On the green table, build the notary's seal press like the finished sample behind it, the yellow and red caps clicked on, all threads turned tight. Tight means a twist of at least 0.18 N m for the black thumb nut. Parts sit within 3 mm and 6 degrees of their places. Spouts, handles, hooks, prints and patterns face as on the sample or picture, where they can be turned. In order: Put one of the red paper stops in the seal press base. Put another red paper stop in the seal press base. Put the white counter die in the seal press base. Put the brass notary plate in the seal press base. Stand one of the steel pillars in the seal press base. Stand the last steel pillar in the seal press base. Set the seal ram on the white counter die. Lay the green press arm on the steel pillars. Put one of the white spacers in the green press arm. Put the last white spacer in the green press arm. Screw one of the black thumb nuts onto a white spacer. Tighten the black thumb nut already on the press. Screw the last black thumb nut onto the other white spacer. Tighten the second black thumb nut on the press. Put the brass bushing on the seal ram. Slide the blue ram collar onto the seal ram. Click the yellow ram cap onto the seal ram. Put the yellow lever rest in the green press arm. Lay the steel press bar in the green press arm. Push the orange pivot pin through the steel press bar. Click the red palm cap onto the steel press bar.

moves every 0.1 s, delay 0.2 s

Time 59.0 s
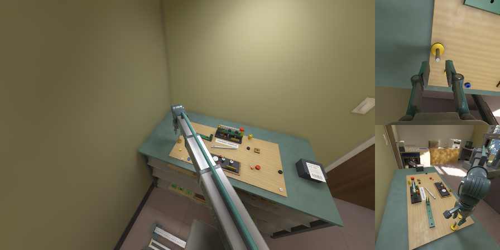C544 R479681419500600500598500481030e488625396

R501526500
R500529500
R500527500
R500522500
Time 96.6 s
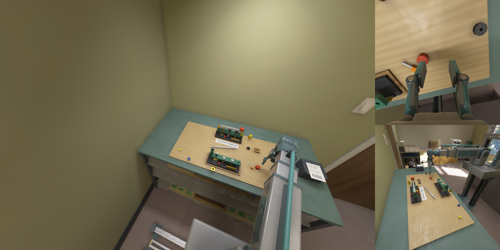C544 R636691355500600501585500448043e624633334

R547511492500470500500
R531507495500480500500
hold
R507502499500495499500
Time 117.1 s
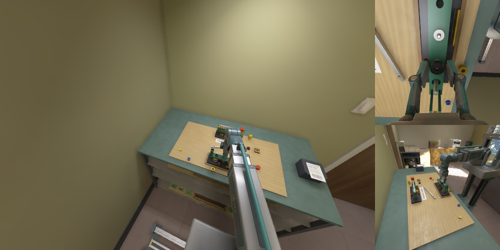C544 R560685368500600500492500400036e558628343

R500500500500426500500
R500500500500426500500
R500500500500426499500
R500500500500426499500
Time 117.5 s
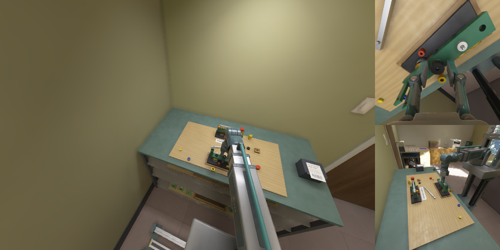C544 R560685368500600500565500424036e558628343

R500500500500426499500
R500500500500426500500
R500500500500426500500
R500500500500426500500
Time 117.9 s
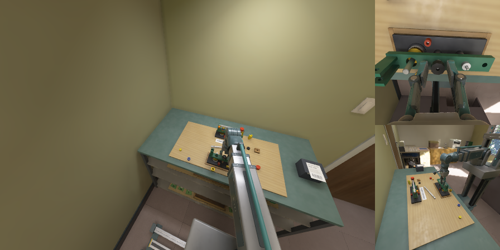C544 R560685368500600500600500492036e558628343

R500500500500426500500
R500500500500426500500
R500500500500427500500
R500500500500427500500
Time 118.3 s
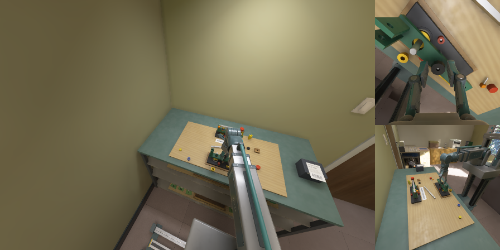C544 R560685368500600500576500565036e558628343

R500500500500426499500
R500500500500426499500
R500500500500426500500
R500500500500426500500
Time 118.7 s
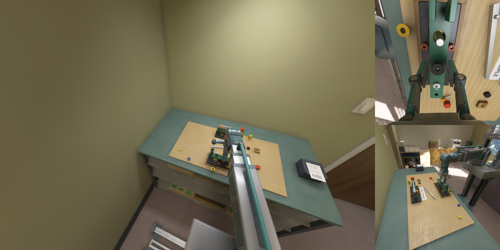C544 R560685368500600500508500600036e558628343

R500500500500426500500
R500500500500426500500
R500500500500430500500
R500500500500448500500
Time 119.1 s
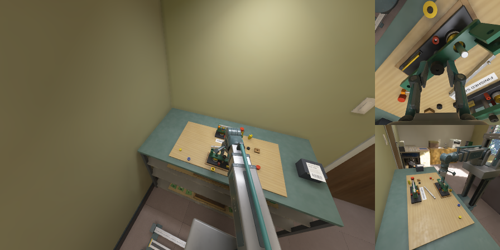C544 R560685368500600500435500576036e558628343

R500500500500469500500
hold
R500500500500495500464
hold
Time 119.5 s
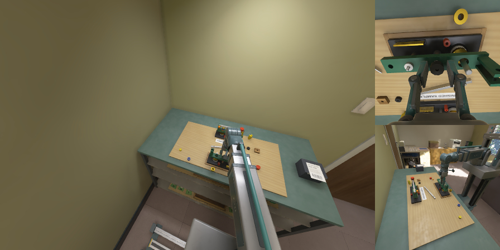C544 R560685368500600500405500532036e558628343

hold
hold
hold
hold
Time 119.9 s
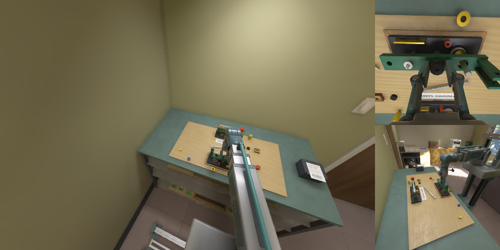C544 R561685368500600500405500530025e558628343

R500500500500504500500
R500500500500522500500
R500500500500543500500
R500500500500560500500
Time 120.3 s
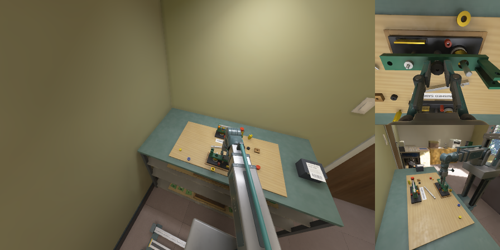C544 R560685368500600500405500532024e558628343

R500500500500569500500
R500500500500572500500
R500500500500573500500
R500500500500574500500
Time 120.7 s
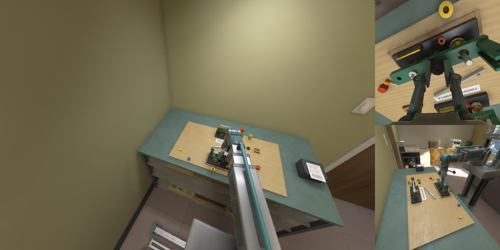C544 R560685368500600500440500580024e558628343

R500500500500574500500
R500500500500574500500
R500500500500574500500
R500500500500574500500
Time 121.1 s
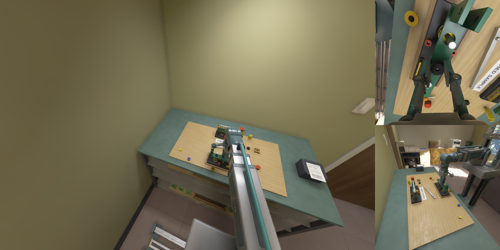C544 R560685368500600500514500599024e558628343

R500500500500574500500
R500500500500574500500
R500500500500574500500
R500500500500574500500
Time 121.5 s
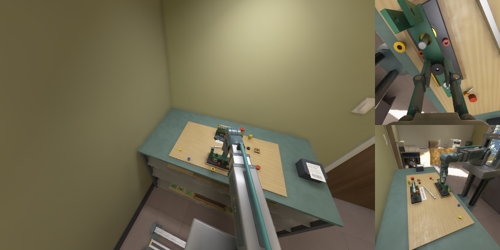C544 R560686369500600500580500560024e558628343

R500500500500574500500
R499500500500574500500
R499500499500574500500
R499500500500574500500
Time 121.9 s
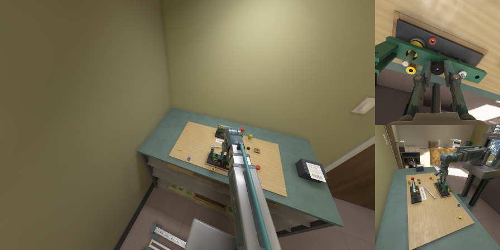C544 R561686369500600500599500486024e558628343

R499500500500574500500
R499500500500574500500
R499500500500574500500
R499500500500574500500
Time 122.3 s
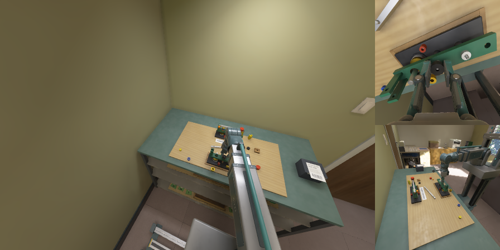C544 R561686369500600500560500420024e558628344

R499500500500574500500
R499500500500574500500
R499500500500574500500
R499500500500574500500
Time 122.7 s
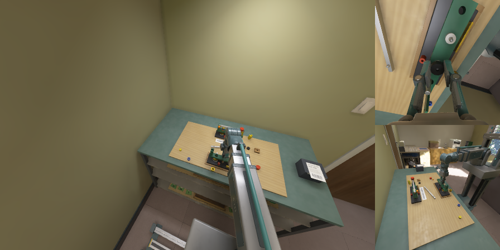C544 R561686368500600500486500401024e558628344

R499500500500574500500
R499500500500574500500
R499500500500570500500
R499500500500552500500
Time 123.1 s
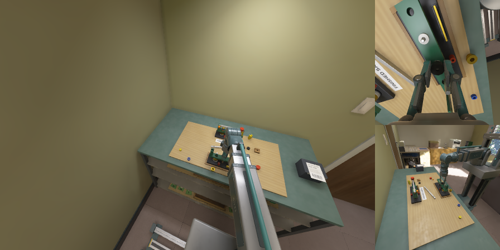C544 R561686368500600500420500440024e558628344

hold
hold
hold
hold
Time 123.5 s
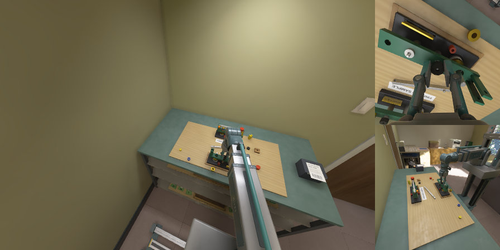C544 R560686368500600499401500489024e558628344

hold
R499500501501500500512
hold
hold
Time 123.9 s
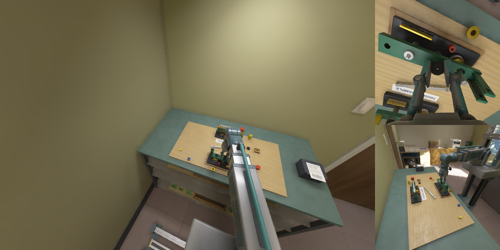C544 R560686368500600499400500491024e558628344

hold
R502499500500496500500
R500500500500477500500
R500500500500455500500
